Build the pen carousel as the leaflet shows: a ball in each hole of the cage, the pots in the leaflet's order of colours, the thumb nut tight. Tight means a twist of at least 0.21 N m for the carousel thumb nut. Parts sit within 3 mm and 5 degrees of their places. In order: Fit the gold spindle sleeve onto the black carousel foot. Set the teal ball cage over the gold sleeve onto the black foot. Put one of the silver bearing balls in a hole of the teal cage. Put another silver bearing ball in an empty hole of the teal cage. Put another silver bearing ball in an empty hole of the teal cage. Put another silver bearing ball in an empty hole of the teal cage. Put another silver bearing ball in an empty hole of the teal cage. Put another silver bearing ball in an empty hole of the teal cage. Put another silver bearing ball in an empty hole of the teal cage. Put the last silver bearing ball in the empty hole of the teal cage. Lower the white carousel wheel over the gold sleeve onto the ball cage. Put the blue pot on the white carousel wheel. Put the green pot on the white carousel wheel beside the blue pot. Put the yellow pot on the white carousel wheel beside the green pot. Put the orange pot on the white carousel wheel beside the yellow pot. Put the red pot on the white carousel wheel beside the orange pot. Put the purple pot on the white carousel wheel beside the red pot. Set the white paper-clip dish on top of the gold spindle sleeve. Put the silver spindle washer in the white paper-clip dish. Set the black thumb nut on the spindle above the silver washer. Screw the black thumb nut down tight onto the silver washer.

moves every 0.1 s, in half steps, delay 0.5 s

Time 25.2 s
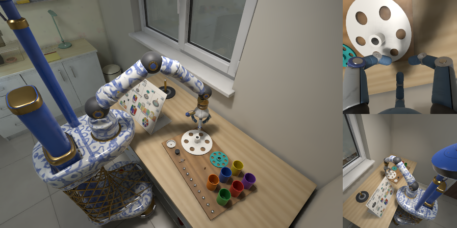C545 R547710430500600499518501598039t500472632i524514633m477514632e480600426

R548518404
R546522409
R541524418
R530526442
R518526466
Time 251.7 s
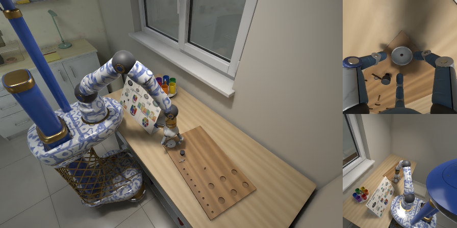C545 R499721411500600500572500569065t500460642i535520643m465520642e451592418

R500514500t500506493i495497494m505497494
Ri495497494
Ri496497494m504498494
R500500500i496498495m504498495
Rt500500501i499500500m501500500
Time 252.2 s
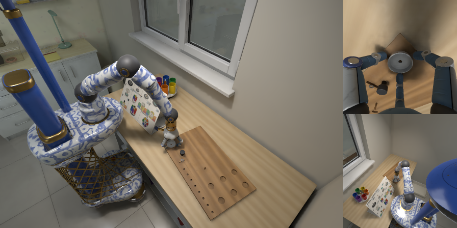C545 R499729412500600500572500569065t500460642i535520642m465520642e455598418

Rt500500504i496498501m503498501
Rt500505502i492496499m507496499
Rt500506501i489494496m511494496
Rt500507499m510495496
Rt500508496i490495493m511495493
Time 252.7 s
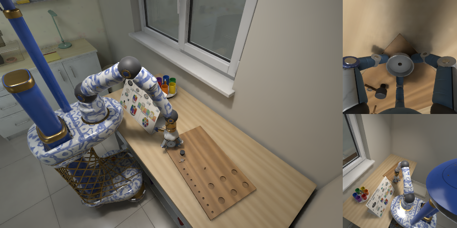C545 R498731412500600500572500569052t500465636i529517634m471517634e456598418

R503500501
R500486500m510495494
R500464500
R502434506
R507412512
